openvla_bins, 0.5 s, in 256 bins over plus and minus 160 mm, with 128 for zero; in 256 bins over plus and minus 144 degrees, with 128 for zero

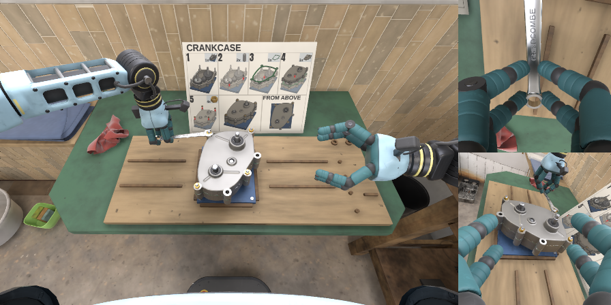R 190 4 427, -93 -6 37, 16 -96 25, 70, tips 18 -43 129, 19 43 130, -19 43 129, -19 -43 130. L -191 -45 622, 0 57 82, 13 82 -56, 6, tips 19 10 130, 19 -12 131, -19 -14 131, -19 14 131. Base. Head 0 55. Camera 606, 0 -57 -82

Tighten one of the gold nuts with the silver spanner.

128 128 128 128 128 128 159 128 128 128 128 128 128 128 128 128 128 128 128 129 103 145 128 136 140 0 128 128 128 128 128 128 128 128 128 128 128 128 128 128 128 128 128
